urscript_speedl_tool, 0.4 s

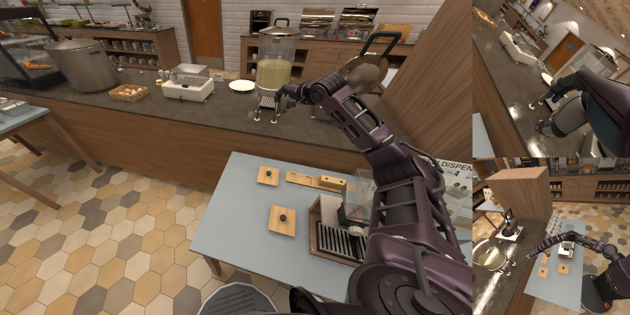R 164 288 548, -15 91 38, -28 -41 87, 40, tips 12 13 104, 20 65 106, 5 66 106, -9 34 56, -18 33 50. Base. Head -14 46. Camera 714, 0 72 70, 100 0 0

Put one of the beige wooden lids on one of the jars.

speedl(in_tool([0.138, 0.050, 0.108, 0.00, 0.00, 0.00]), a=5)
rq_move(129)
set_thumb([0.000, 0.000, 0.000])
set_index([0.000, 0.000, 0.000])
set_middle([0.000, 0.000, 0.000])
set_ring([0.000, 0.000, 0.000])
set_little([0.000, 0.000, 0.000])
set_base([0.000, 0.000, 0.000])
set_head([0.00, 0.00])
